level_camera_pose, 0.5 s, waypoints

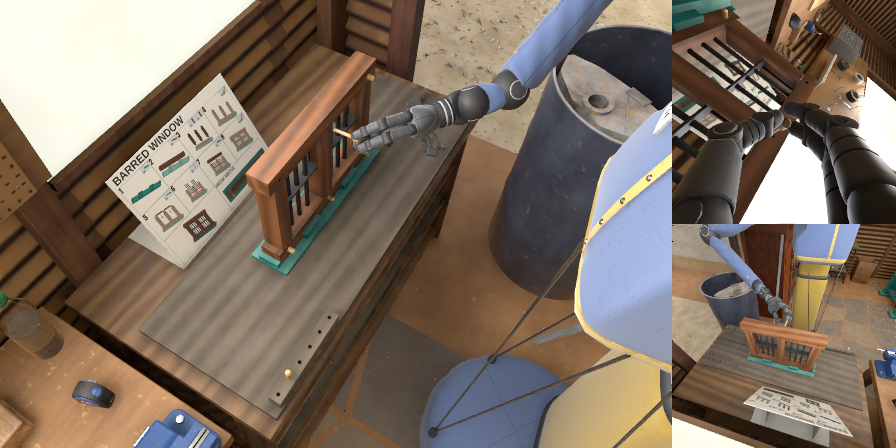R 61 917 834, -94 14 -31, 6 -83 -55, 2, tips 0 -12 177, 15 8 177, -15 16 179. Base. Camera 1239, 0 83 56, 100 0 0
R515729459406514469506417445002t500500500i500500500m500500500 B500500500

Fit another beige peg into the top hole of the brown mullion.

R515730460406513470506417445000t500504499m500493498
